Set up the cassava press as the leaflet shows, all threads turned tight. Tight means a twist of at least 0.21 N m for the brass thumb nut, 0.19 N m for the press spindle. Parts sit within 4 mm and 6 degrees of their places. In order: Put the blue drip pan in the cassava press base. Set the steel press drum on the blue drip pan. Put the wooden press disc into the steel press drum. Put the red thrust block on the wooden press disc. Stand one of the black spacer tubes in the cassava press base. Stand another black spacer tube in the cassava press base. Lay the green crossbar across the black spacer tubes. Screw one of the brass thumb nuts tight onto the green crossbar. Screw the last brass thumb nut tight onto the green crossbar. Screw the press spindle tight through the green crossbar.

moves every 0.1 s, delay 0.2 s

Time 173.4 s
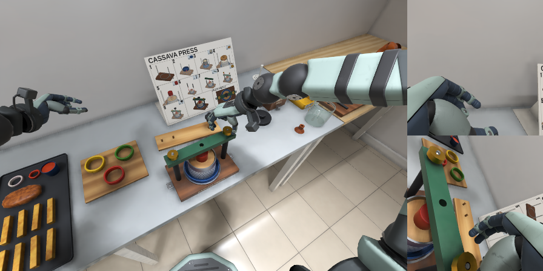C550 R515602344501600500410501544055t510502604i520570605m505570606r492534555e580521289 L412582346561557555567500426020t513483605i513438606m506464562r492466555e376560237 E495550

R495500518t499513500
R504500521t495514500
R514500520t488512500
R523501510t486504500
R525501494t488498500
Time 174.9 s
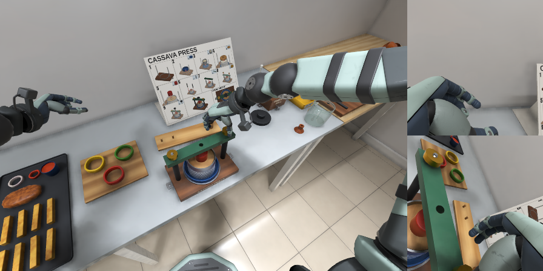C550 R511602347501600499410501544060t521497604i520570605m505570606r492534555e576522292 L412582347561557555567500426020t513483605i513438606m506464562r492466555e376560238 E495550

R521501512t488511500
R525501499t486501501e518503494
R519502486t488493501e516500492
R508501478t486485502
R496501477t491480503
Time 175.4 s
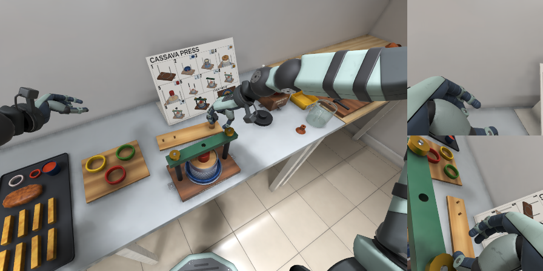C550 R518602350500600500410500544029t517528601i520570605m505570606r492534555e583523289 L412582346561557554567499426020t513483605i513438606m506464562r492466555e377560236 E495550

R488501482t498478503
R484500491t506484502
R483500501t512494502
R487500511t514502502
R491500516t517509503
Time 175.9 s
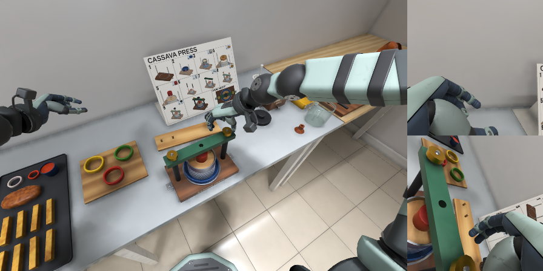C550 R513602345501600500410501544059t497498602i520570605m505570606r492534555e579522290 L412582346561557555567500426020t513483605i513438606m506464562r492466555e376560236 E495550

R497500517t517515502
R503501516t514519501
R510501505t513520500
R514500492t510516499
R510498482t507512499
